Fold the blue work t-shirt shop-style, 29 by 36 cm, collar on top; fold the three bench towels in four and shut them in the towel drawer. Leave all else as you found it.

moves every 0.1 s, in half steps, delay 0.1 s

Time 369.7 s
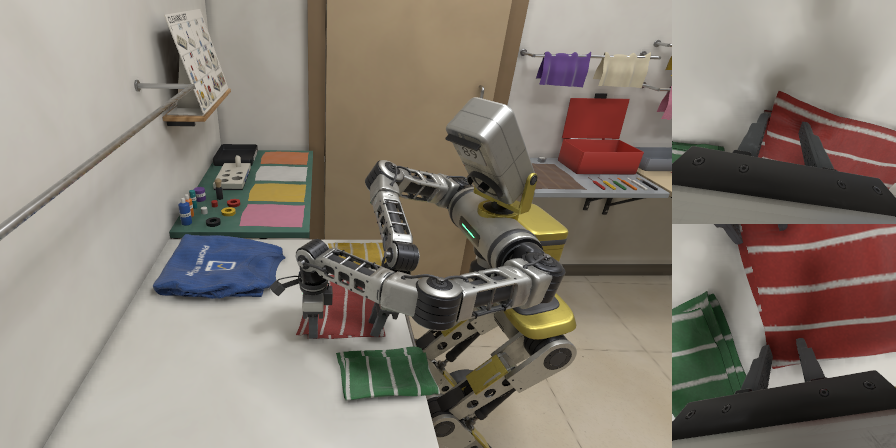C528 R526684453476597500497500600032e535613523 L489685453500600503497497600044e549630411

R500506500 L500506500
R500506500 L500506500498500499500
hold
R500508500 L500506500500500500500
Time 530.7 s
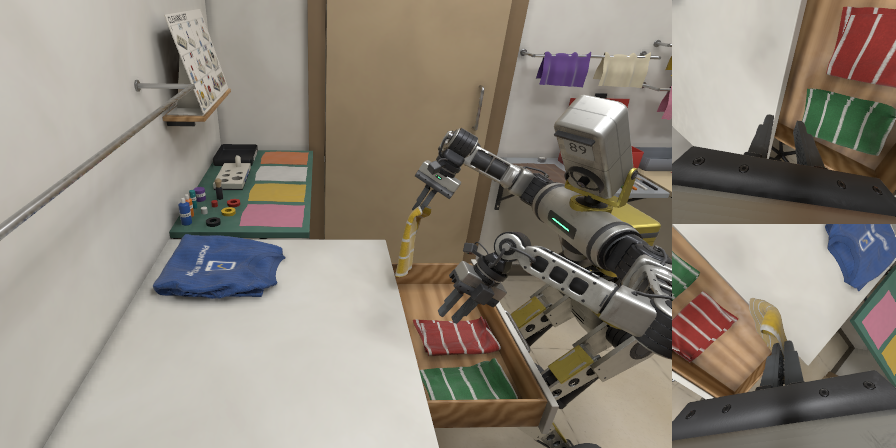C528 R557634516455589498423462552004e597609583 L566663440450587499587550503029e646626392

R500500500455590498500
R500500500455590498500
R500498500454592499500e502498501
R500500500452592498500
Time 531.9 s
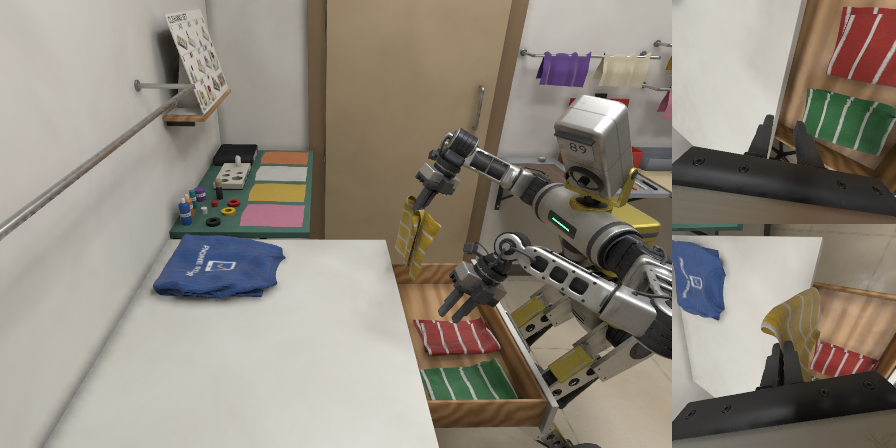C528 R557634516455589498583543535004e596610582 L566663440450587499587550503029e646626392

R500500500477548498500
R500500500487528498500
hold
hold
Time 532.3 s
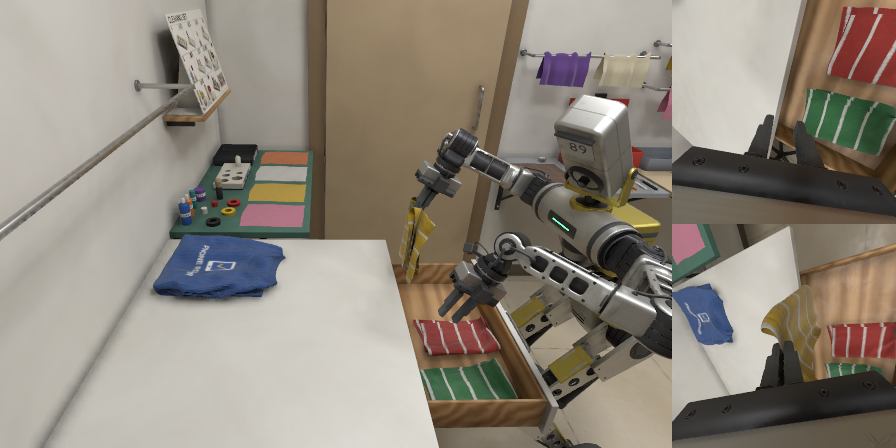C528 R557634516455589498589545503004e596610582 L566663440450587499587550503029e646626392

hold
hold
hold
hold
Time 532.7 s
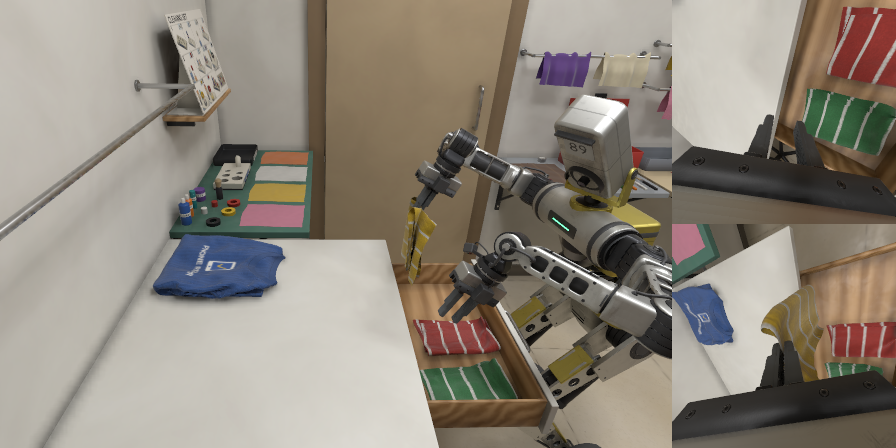C528 R557634516455589498589545503004e596610582 L566663440450587499587550503029e646626392

hold
hold
hold
hold
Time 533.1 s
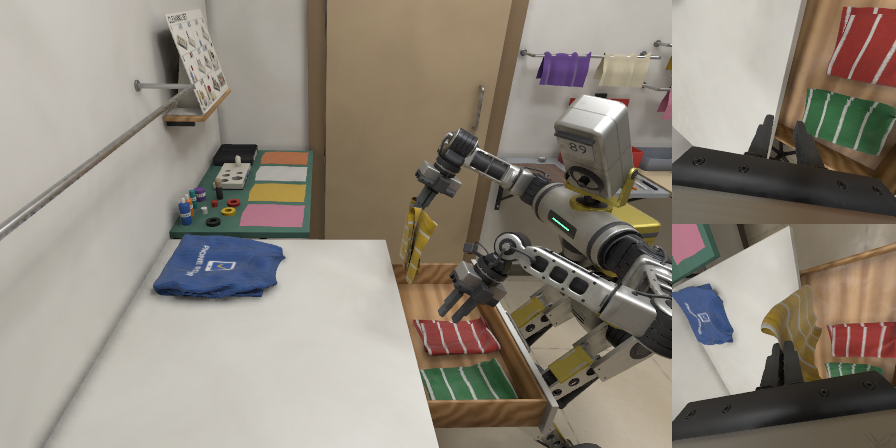C528 R557634516455589498589545504004e596610582 L566663440450587499587550503029e646626392

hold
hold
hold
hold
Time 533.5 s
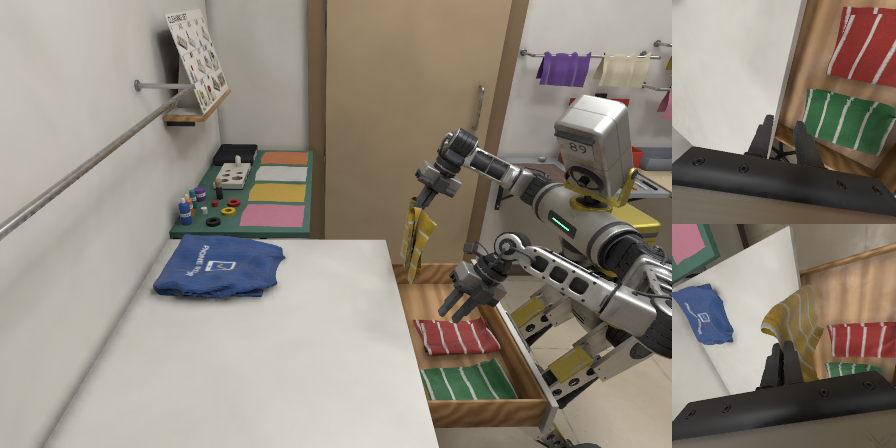C528 R557634516455589498589545504004e596610582 L566663440450587499587550503029e646626392

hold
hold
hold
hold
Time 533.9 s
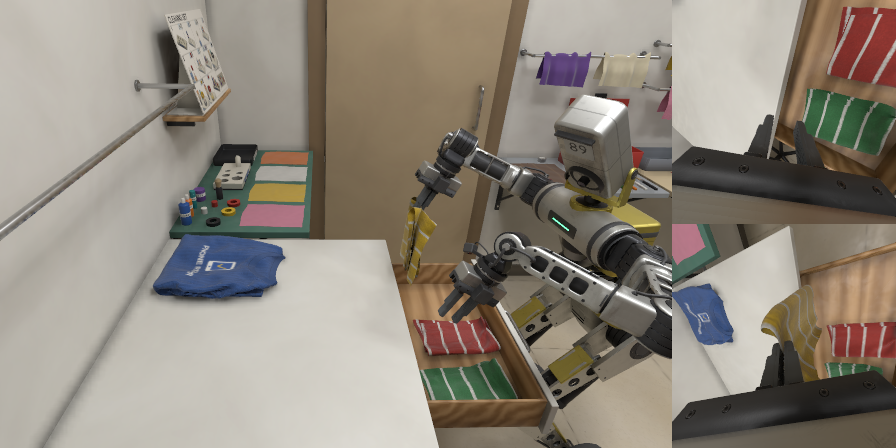C528 R557634516455589498589545504004e596610582 L566663440450587499587550503029e646626392

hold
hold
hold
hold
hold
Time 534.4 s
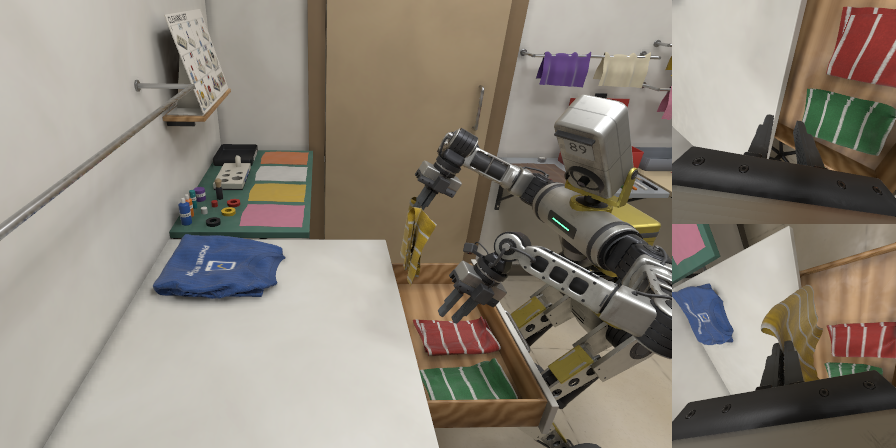C528 R557634516455589498589545504004e596610582 L566663440450587499587550503029e646626392

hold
R500506503
R499514504498502499500
R498520506
R500526507
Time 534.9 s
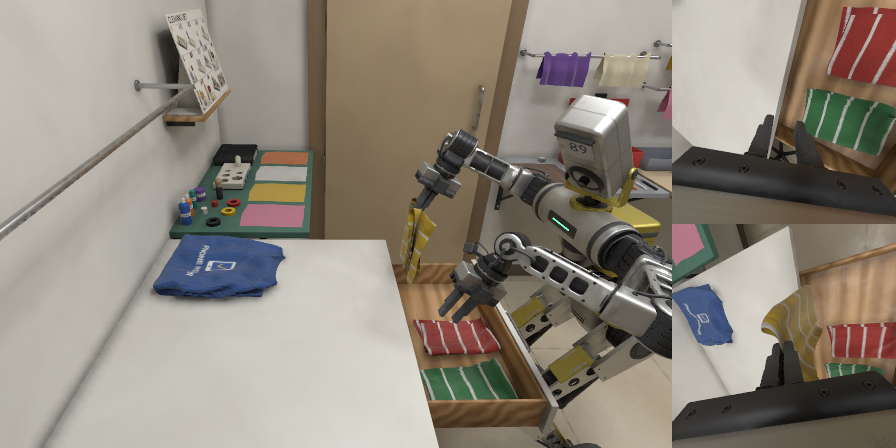C528 R557635516455589498589545503004e596611583 L566663440450587499587550503029e646626392

R500528507501500498500
R500528507
R499528504500500497500
R499528504
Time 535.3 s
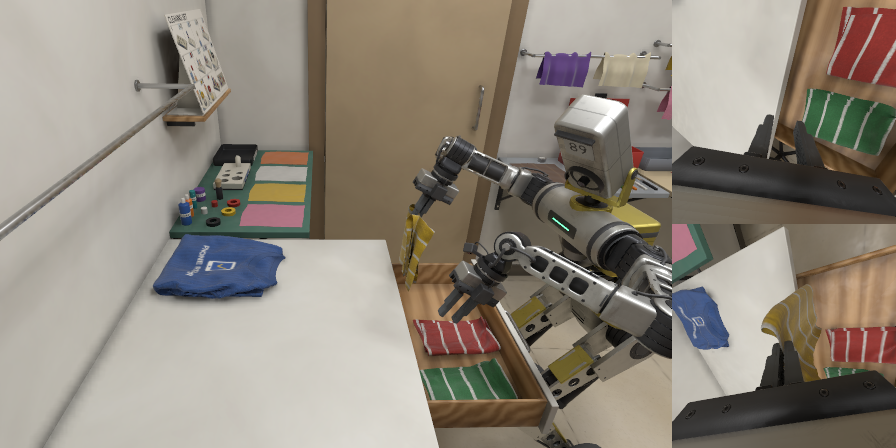C528 R557641518456590499590544503004e595614585 L566663440450587499587550503029e646626392

R498526503500502497500
R498526503
R495526504e500508507
R492526501e499506504
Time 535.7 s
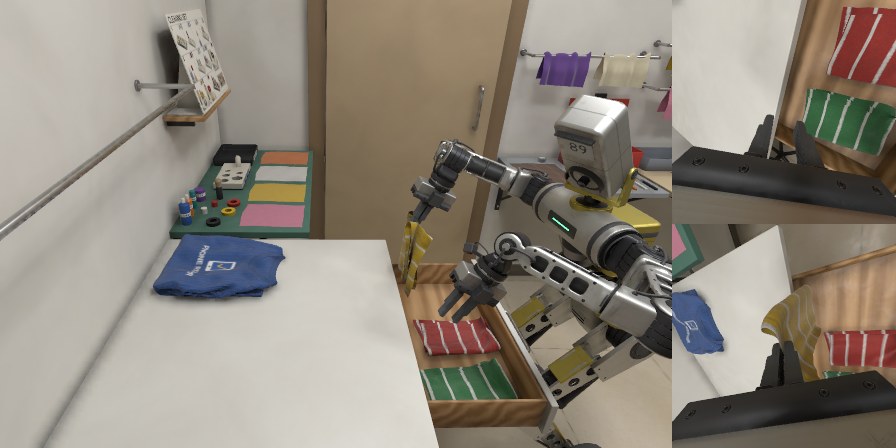C528 R557647518458591499590542502004e595617587 L566663440450587499587550503029e646626392

R487526501500500497500
R486526500
R486526500
R487524501
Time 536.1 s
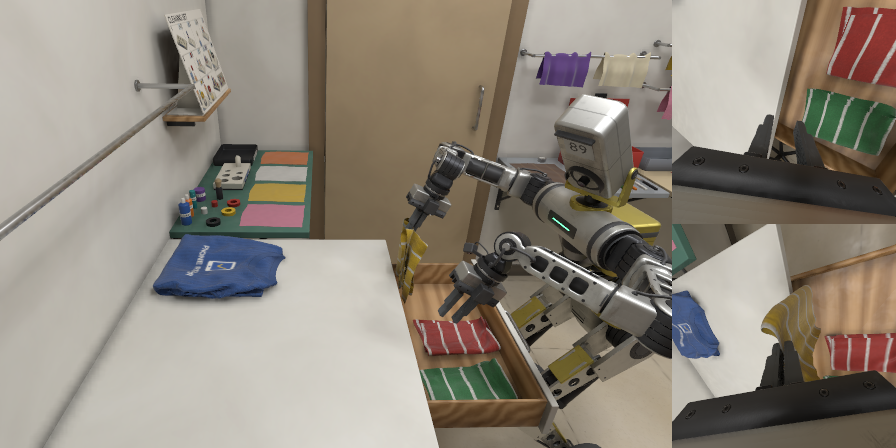C528 R554652519459591498591541502004e594620587 L566663440450587499587550503029e646626392

R493526500
R497528500
R500528500501500498500
R502526501
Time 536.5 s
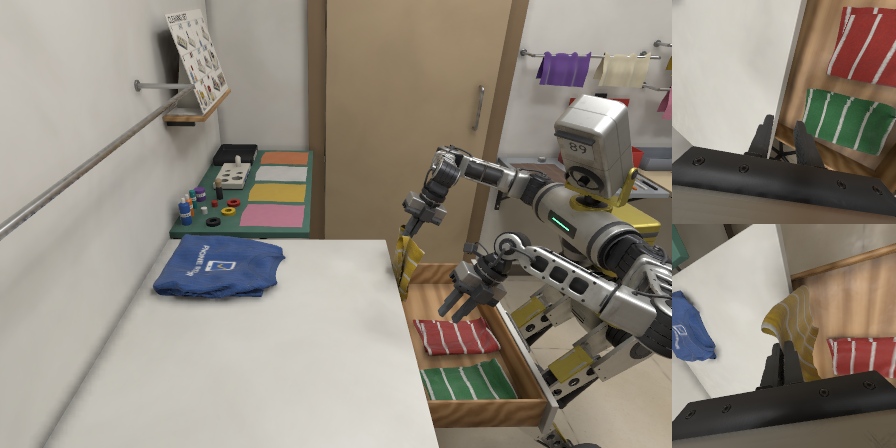C528 R553658519459591499591541502004e594623588 L566663440450587499587550503029e646626392

R507524500
R512522501500498497500
R517520500
R522520501
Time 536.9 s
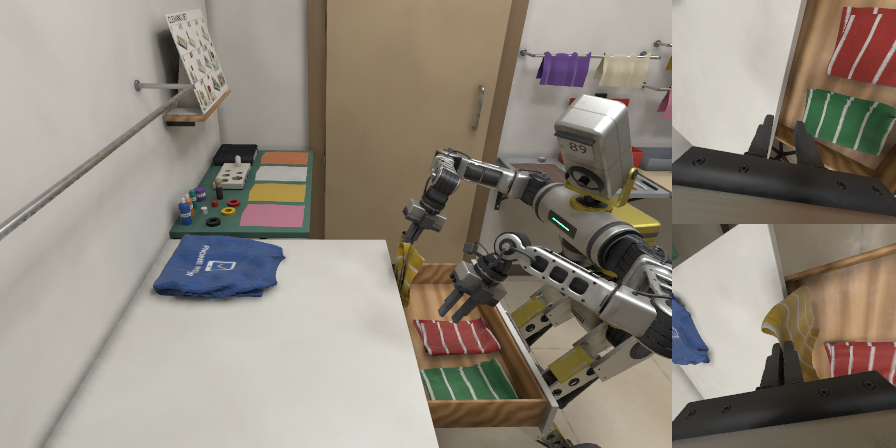C528 R554664519460592499592540503004e593625588 L566663440450587499587550503029e646626392

R525520503501500498500
R525520503501500496500
R523520502501498496500
R522520501501498496500e501504506
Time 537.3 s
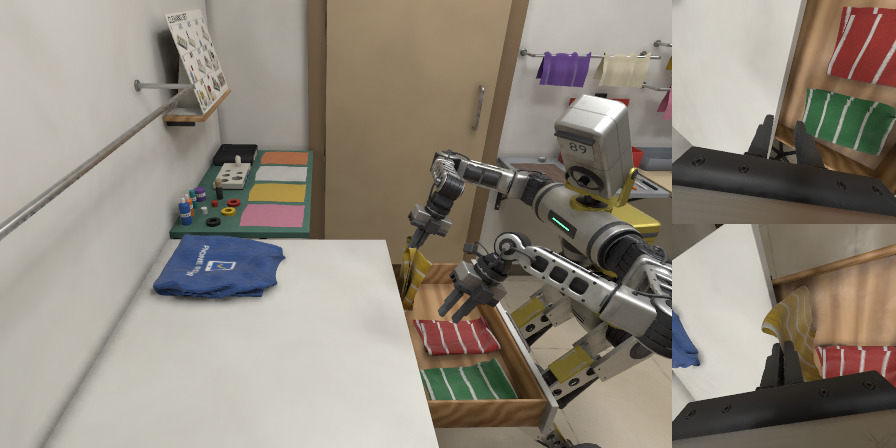C528 R559668519462592499592538504004e593627590 L566663440450587499587550503029e646626392

R522520501502496497500e503498507
R520518502502496497500e501504506
R520518502501496498500e501508506
R520520502501496498500
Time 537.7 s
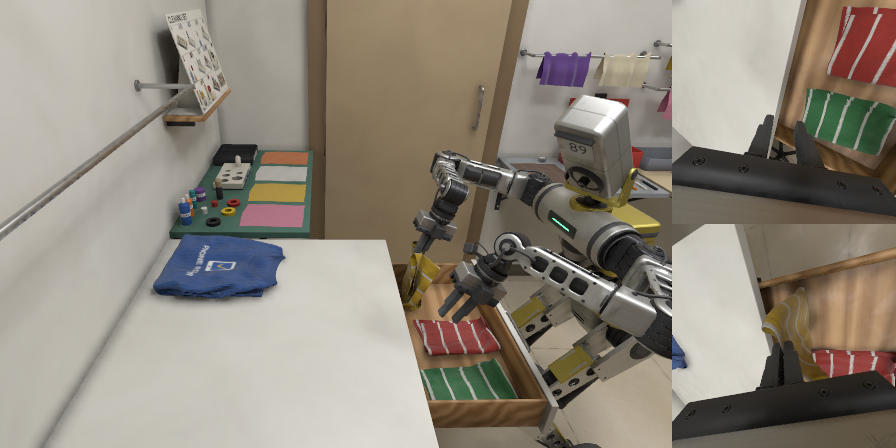C528 R564672519464593499593536507004e594628591 L566663440450587499587550503029e646626392

R520520502502496497500
R520518502501496496500
R520520502501496496500
R520520502502496497500
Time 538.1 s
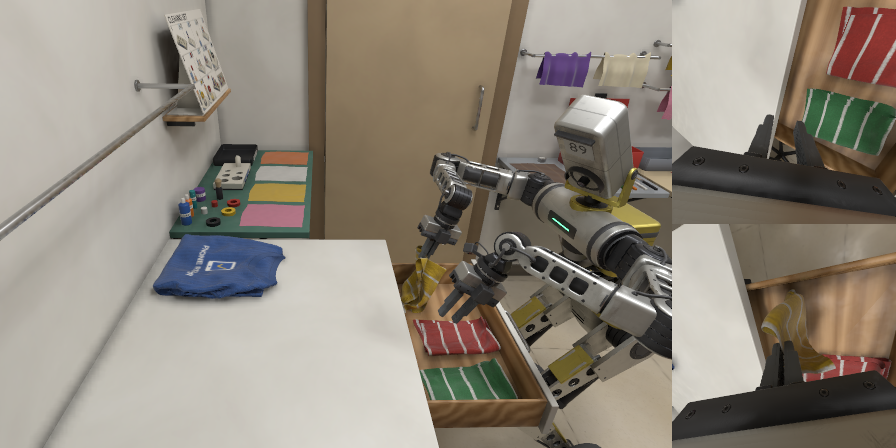C528 R568676520466594499593534510004e594630592 L566663440450587499587550503029e646626392

R516514502
R512510501501498498500
hold
hold
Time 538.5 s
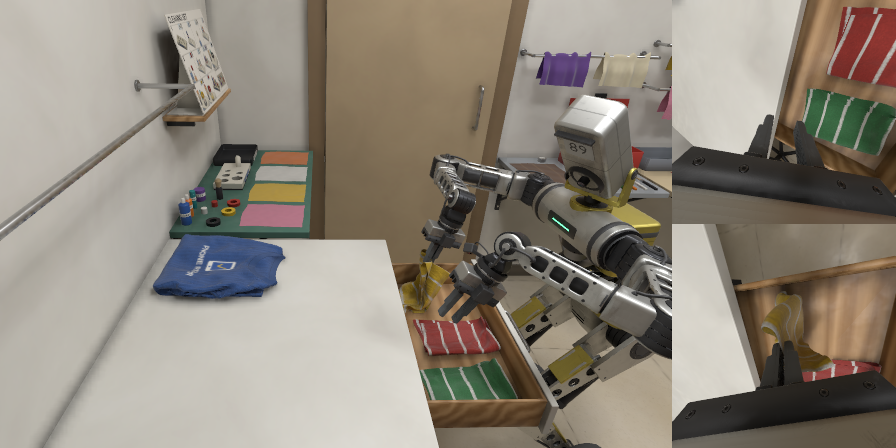C528 R572680520467594499594533513004e594632593 L566663440450587499587550503029e646626392

hold
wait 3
R504504501500498500500
R509508501501498498500
R513512502502496497500
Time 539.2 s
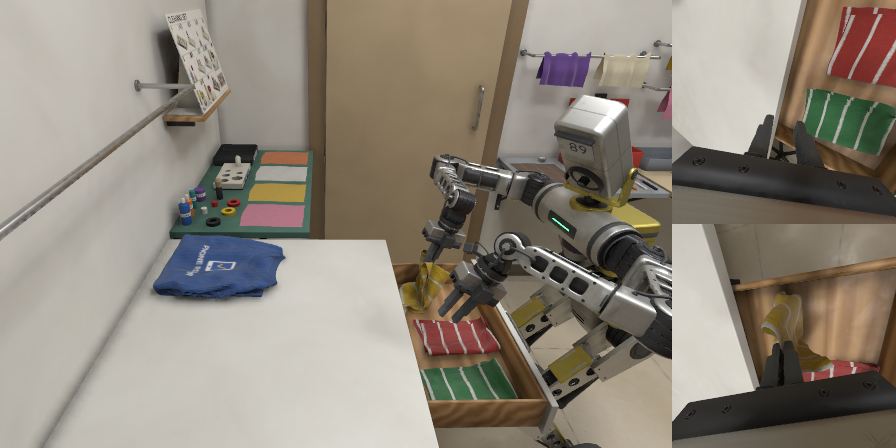C528 R572680520467594499594533513004e594632593 L566663440450587499587550503029e646626392

R518516503501496496500
R519518501501496496500
R519518501502496497500
R519516501502494497500
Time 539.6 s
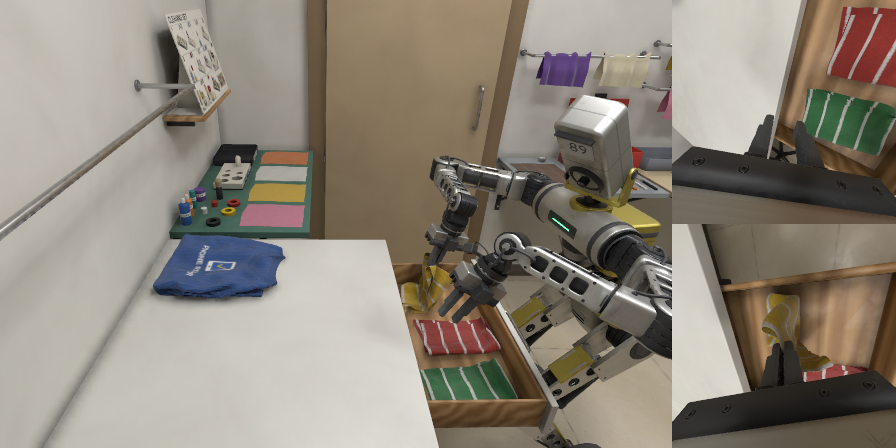C528 R575683521470595499594530516004e594633593 L566663440450587499587550503029e646626392

R518516503501494496500
R518518503501496496500
R518518503502496497500
R516516502502494497500
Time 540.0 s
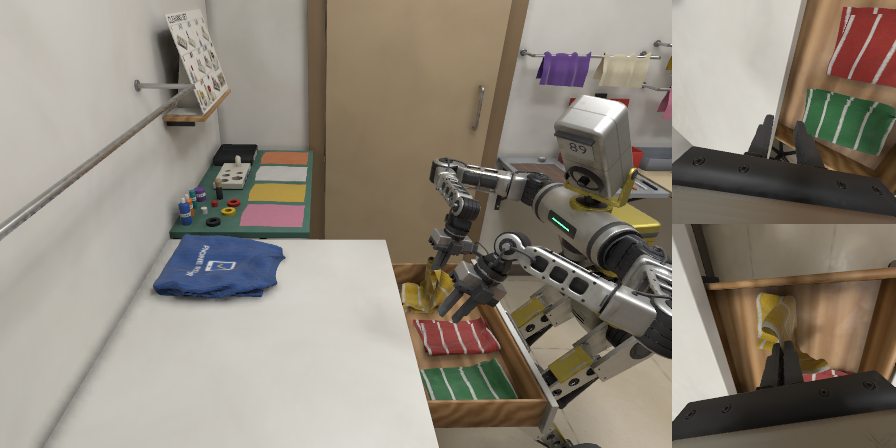C528 R579687521472596499594527520004e594635594 L566663440450587499587550503029e646626392

R518518503502494497500
R519518501501496496500
R519518501502496494500
R518518503502496494500
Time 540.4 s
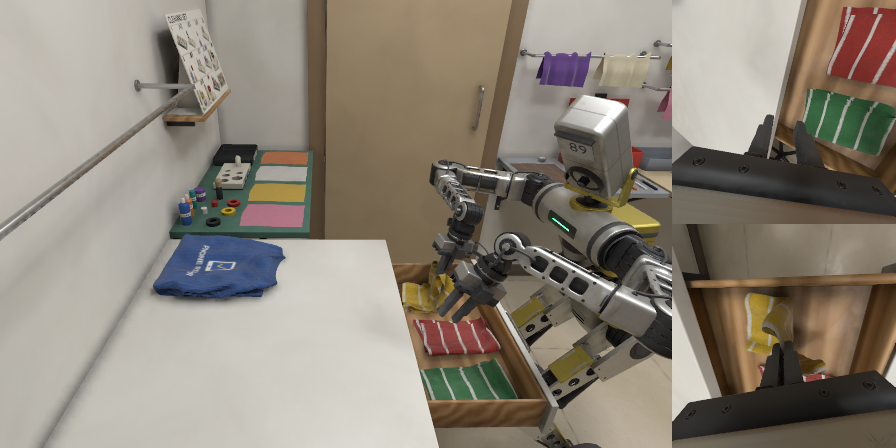C528 R583691521475597499594525524004e594637594 L566663440450587499587550503029e646626392

R518518503501496496500
R516518502501496496500
R516518502502496497500
R518518503502496497500
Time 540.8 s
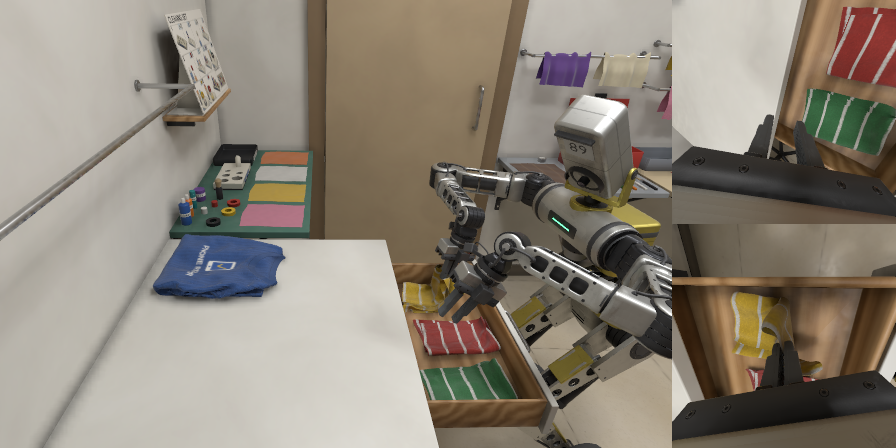C528 R587695522478598499594521527004e594640594 L566663440450587499587550503029e646626392

R518518503501496496500
R518518503501496496500e500500503
R518518503501496496500e500502503
R516516502501496496500
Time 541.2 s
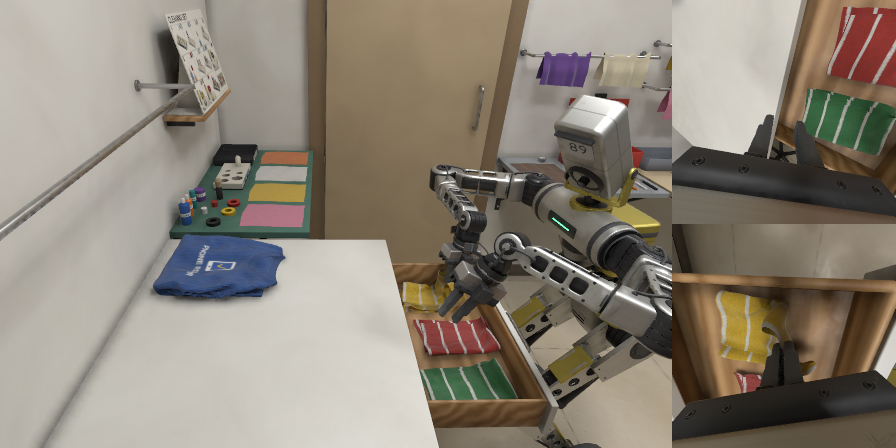C528 R591699522481598499594518530004e594641594 L566663440450587499587550503029e646626392

R516518502501496496500
R516518502501494496500
R518520503
R518520503501496498500
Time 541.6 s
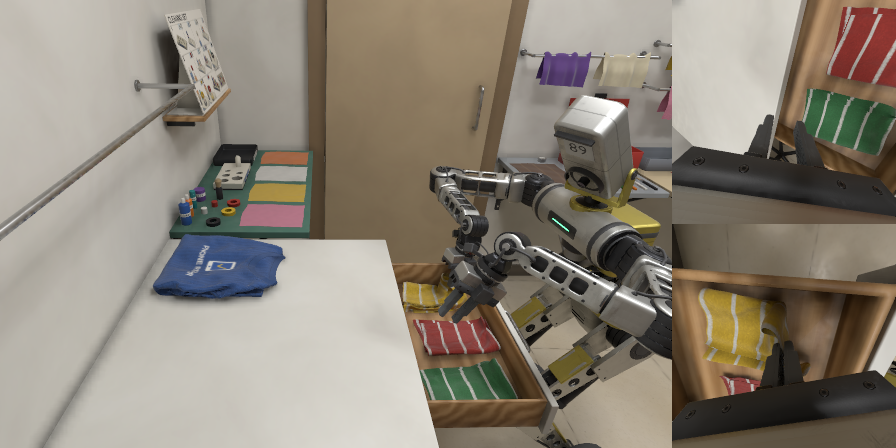C528 R594703523484599499593516534004e594643594 L566663440450587499587550503029e646626392

R516518502502496497500
R512514501501496496500
R509510501500496497500
hold
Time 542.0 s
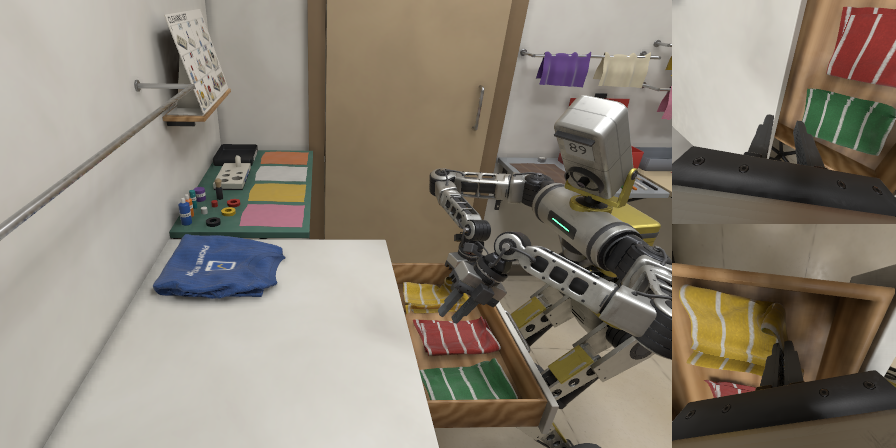C528 R598707523486599499592513537004e595646594 L566663440450587499587550503029e646626392

hold
R500500500
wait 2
R506500502500500500510 L504496498
R511502505500500500522e504512505 L508492496
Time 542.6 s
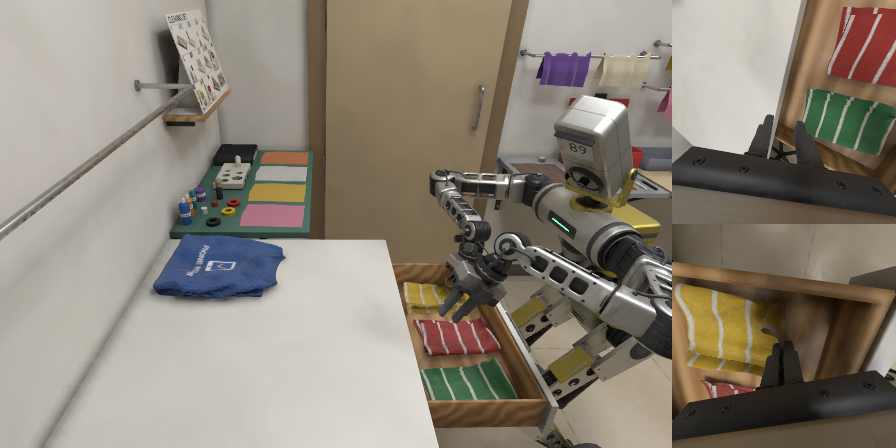C528 R598707523486599499592513537004e595646594 L566663440450587499587550503029e646626392

R513502506e507524505 L510486492
R511502505e507528505 L511484491498500499500
R508500503e504518501 L510482490
L510480490
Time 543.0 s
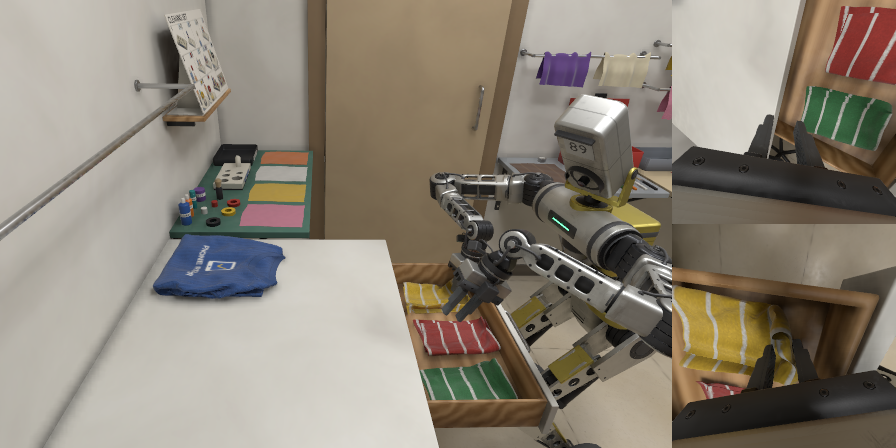C528 R601708524486599499592513537026e596650596 L568661439450587498587550503029e648626391

R500496500 L508478489
R500494500 L507478490
R498490499 L507478490
R500488500 L508480489
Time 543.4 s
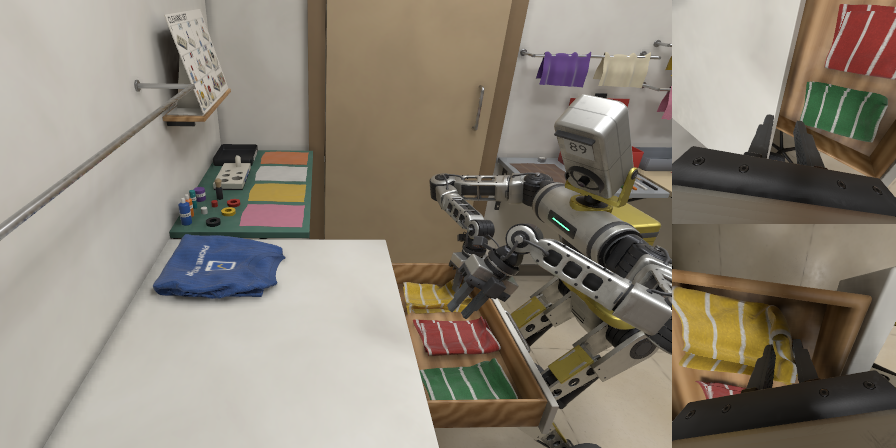C528 R601707524486599499592513537026e596650596 L570656437450587498587550503029e650624391

R501486498 L508480489
R500482500 L510480490
R500480500 L510478490
R500482500 L510480490
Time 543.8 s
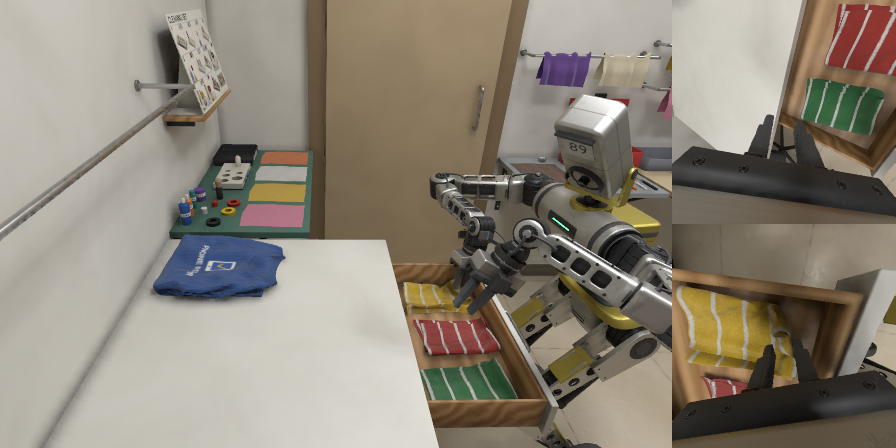C528 R601703524486599499592513537026e595648596 L572651434450587498587550503029e653623390

R500482500 L508480489
R500482500500500500503 L508480489
R500482500e500500497 L510480490
R500484500 L510482490
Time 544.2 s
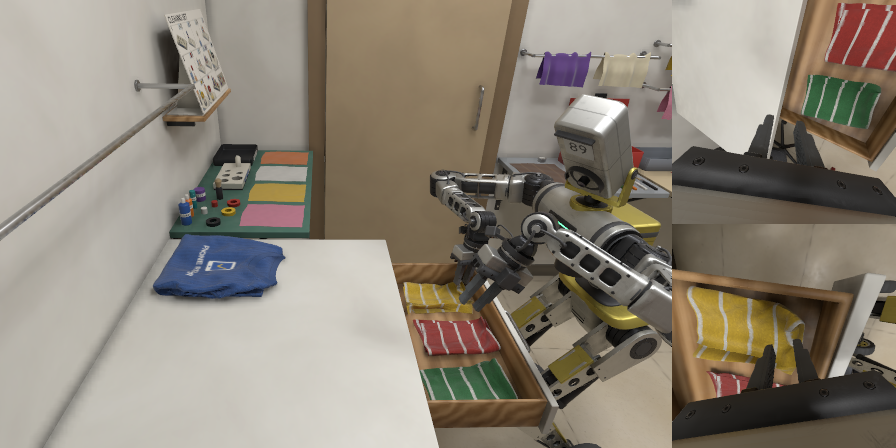C528 R601700524486599499592513537027e595647596 L574647432450587498587550503029e654623389

R501486498 L511482488
R498484499500500500503 L511480488
R497484498 L509480487
R498484496 L509482487
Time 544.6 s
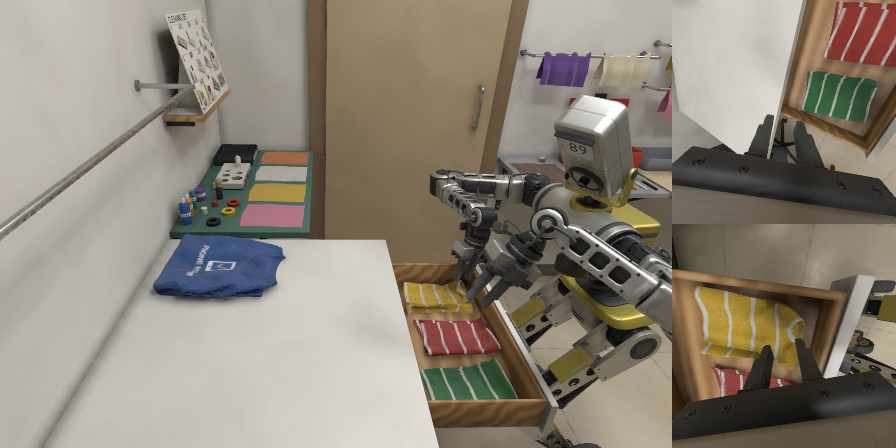C528 R601696524486599499592513537032e595646595 L576642429450587498587550503029e656622388

R498484496 L511482488
R500484497500500500503 L511482488
R498482496 L511482488
R498482496 L511482488
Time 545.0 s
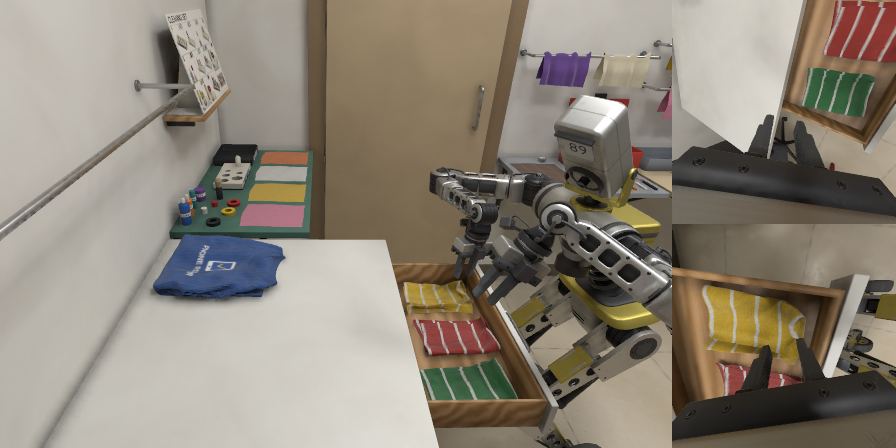C528 R601693523486599499592513537035e595644594 L578639427450587498587550503029e658622388

R497488498 L510486490
R498492499 L507490493
hold
R500498500
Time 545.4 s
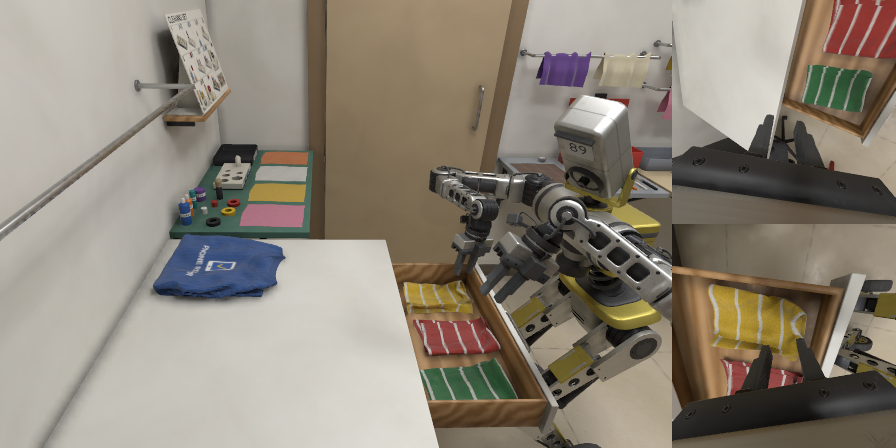C528 R600690523486599499592513537035e594643594 L580636424450587498587550503029e659622388

hold
hold
R495500497503494500500
R492500494503488500500
R488500489501480498500
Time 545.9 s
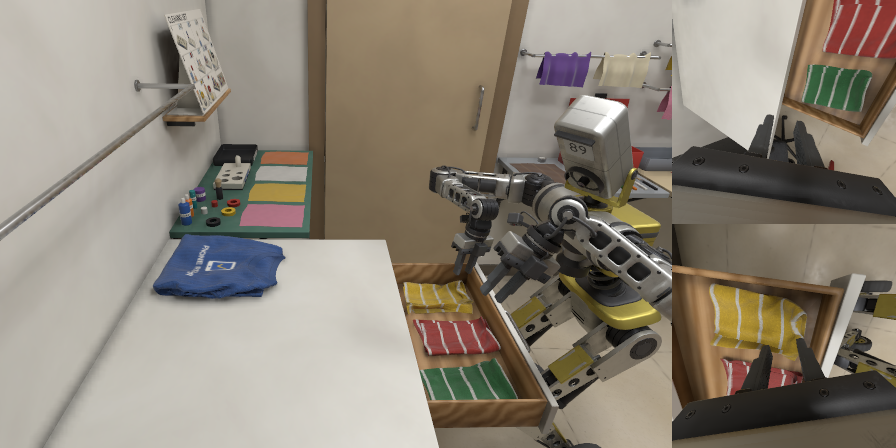C528 R600689523486599499591513539035e594643593 L581635424450587498587550503029e659622388

R484502488502474497500
R482502487504472498500
R482502487504472498497
R480502486504470498497
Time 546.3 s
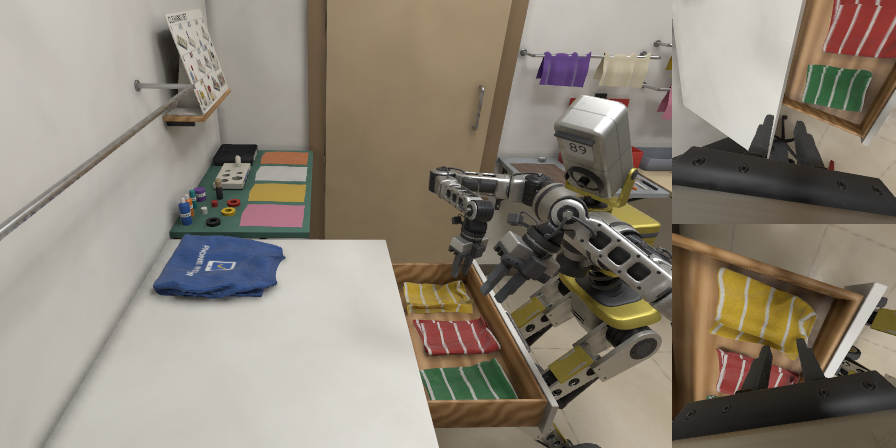C528 R597690520488599499583510554035e593643592 L581636424450587498587550503029e659622388

R480504486502470497500
R479504488502472497500
R479504488504472498500
R480506486504472498500
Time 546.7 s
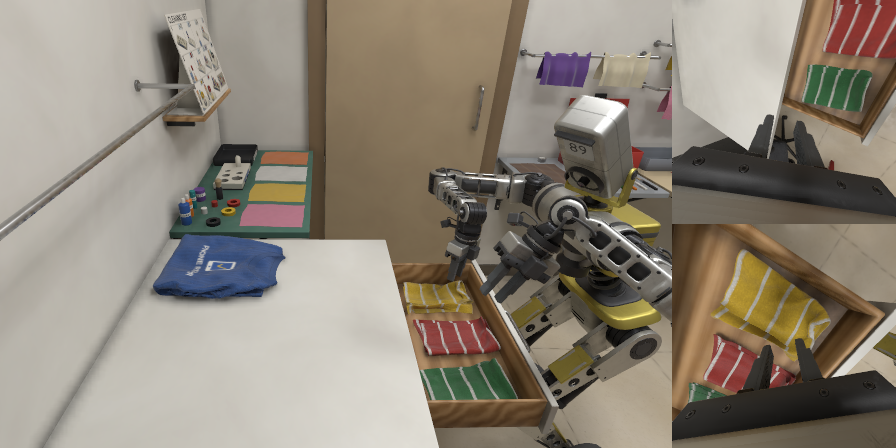C528 R592690517491600499569507572032e593643589 L581636424450587498587550503029e659622388

R480506486504472498497
R479504488502472497497
R478504487501472498500
R476506486501472498500
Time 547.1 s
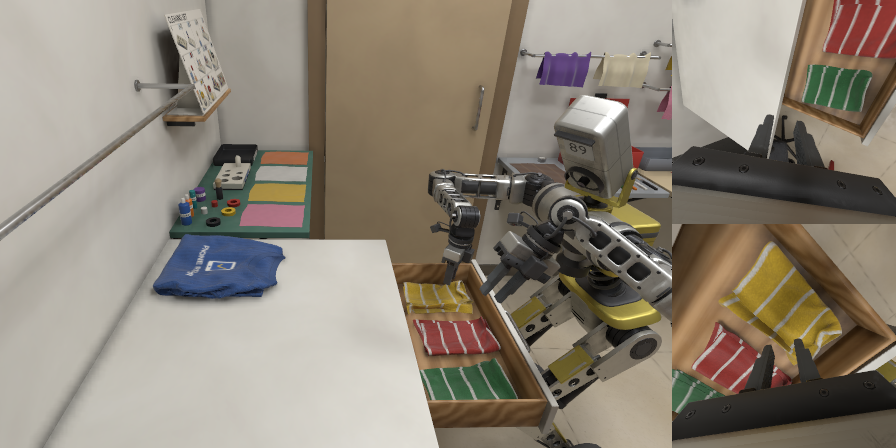C528 R588691515493600500553503585029e592643586 L581636424450587498587550503029e659621388

R474508484502472497500
R473510483501472496500
R470512484501472496500e497500483
R470514484501470498500e497500480
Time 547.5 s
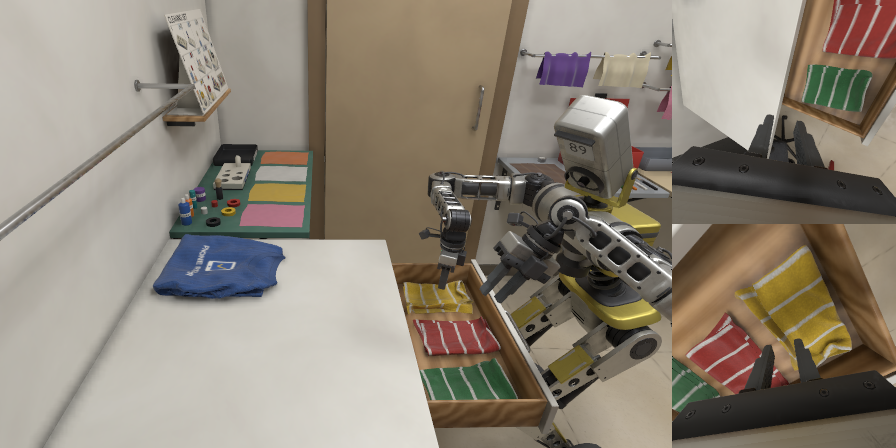C528 R582693511495600500533502594029e591644583 L581636424450587498587550503029e659621388

R473516483501470498497e497502480
R475518487501472496500e497508483
R478516489501474496500e497504483 L500498500
R484518491500476497500
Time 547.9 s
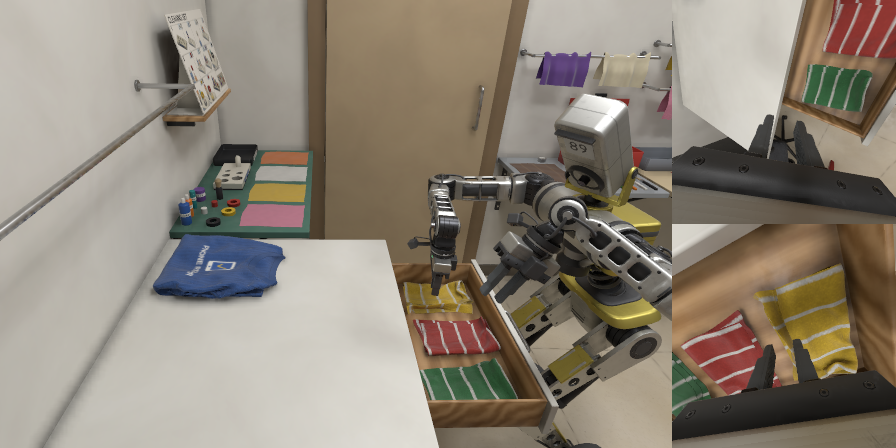C528 R576696508498600500512500599026e590644579 L581636424450587498587550503029e660621387

R490522493501480498500
R492530497501488498500
R494534498
R497536500
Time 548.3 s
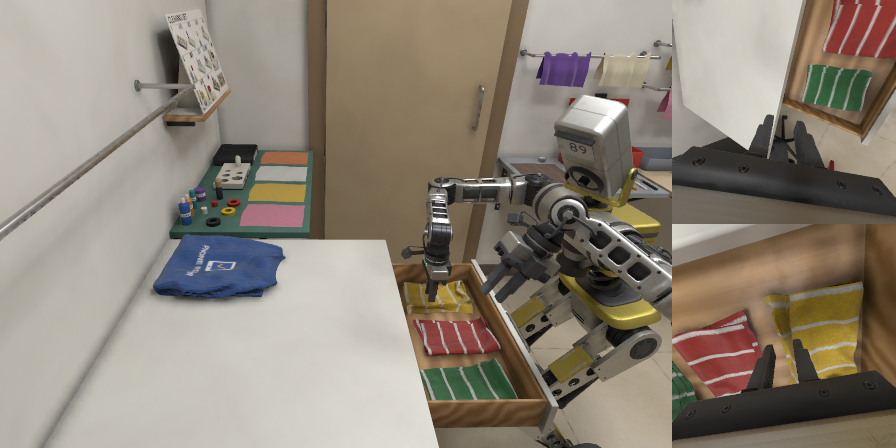C528 R573702506500600501497499600026e590646576 L581635424450587498587550503029e659621388

R500536500
R500528500
R500520500
R500510500
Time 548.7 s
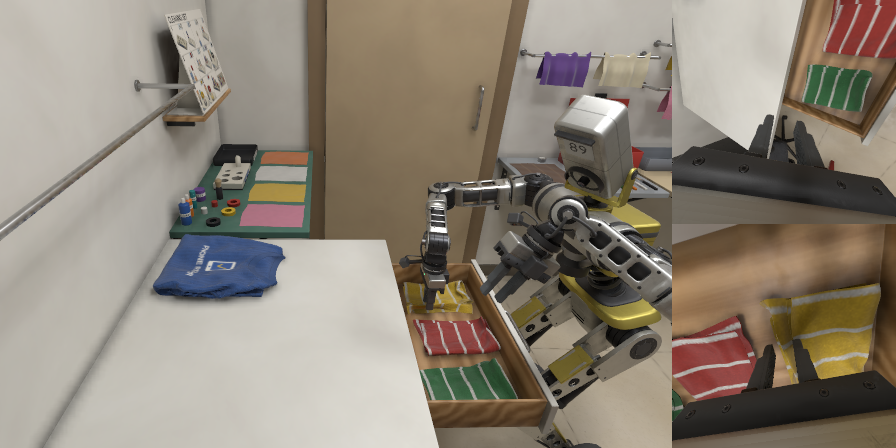C528 R573709506500600501497499600026e590650576 L581635424450587498587550503029e659621388

hold
hold
R500500500500500500494
hold
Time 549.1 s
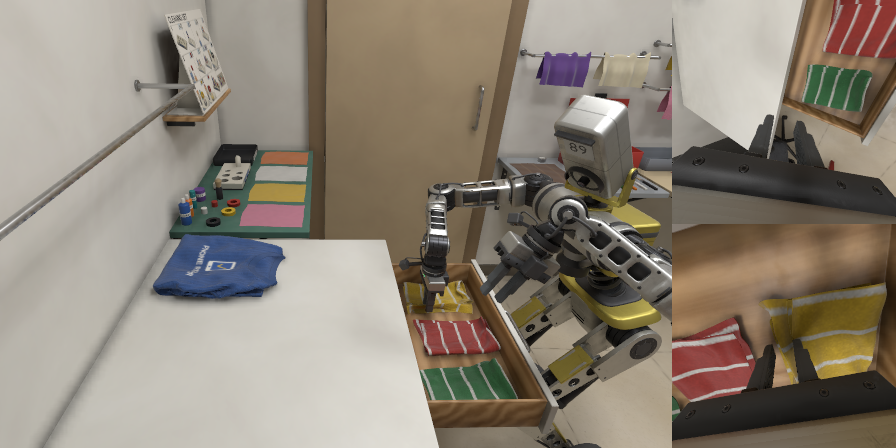C528 R573710506500600501497499600026e591651576 L581635424450587498587550503029e659621388

R500502500
hold
R500502500500500500494
hold
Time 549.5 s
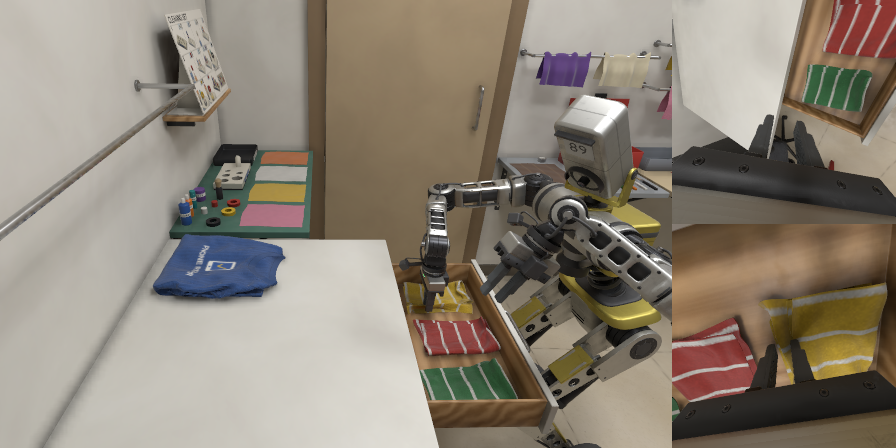C528 R573710506500600501497499600020e591651576 L581635424450587498587550503029e659621388

R499500502500500500486
hold
R500500503
hold
